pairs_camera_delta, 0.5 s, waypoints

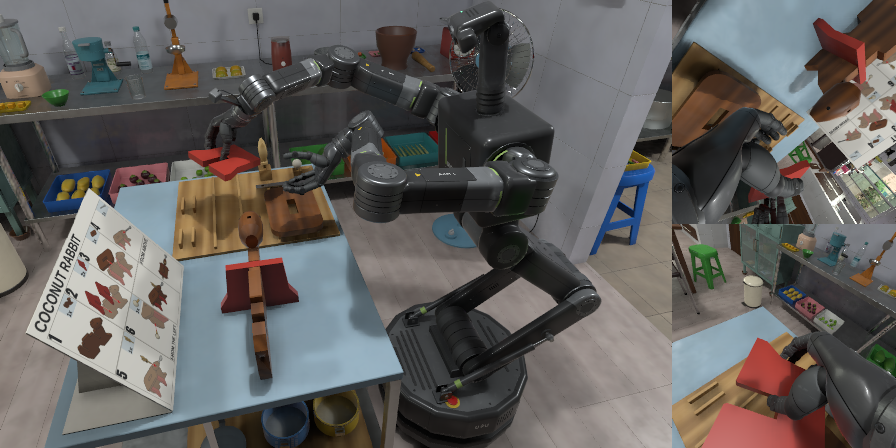R -327 -194 1225, -27 90 34, -65 -43 63, 51, tips 15 15 124, 23 81 125, 6 80 125, -10 43 56, -22 41 51. L -118 -129 1114, -98 5 -19, 5 -87 -48, 68, tips 15 -5 125, 21 -88 126, 4 -88 125, -12 -89 122, -28 -91 109. Base. Camera 772, -1 -81 -59

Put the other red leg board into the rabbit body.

R: position x=+43 y=+45 z=-105 rotation rx=-2.3 ry=-18.2 rz=-9.9 grip=-15 thumb thumb_x=+3 thumb_y=+37 thumb_z=-11 index index_x=-1 index_y=-17 index_z=-3 middle middle_x=-1 middle_y=-20 middle_z=-6 ring ring_x=+0 ring_y=+0 ring_z=+0 little little_x=+1 little_y=-1 little_z=+1 | L: position x=+0 y=+1 z=+0 rotation rx=+0.0 ry=+0.1 rz=-0.1 grip=+1 thumb thumb_x=+0 thumb_y=+0 thumb_z=+0 index index_x=+0 index_y=+0 index_z=+0 middle middle_x=+0 middle_y=+0 middle_z=+0 ring ring_x=+0 ring_y=+0 ring_z=+0 little little_x=+0 little_y=+0 little_z=+0 | base forward=+0 left=+0 turn_left=+0.0
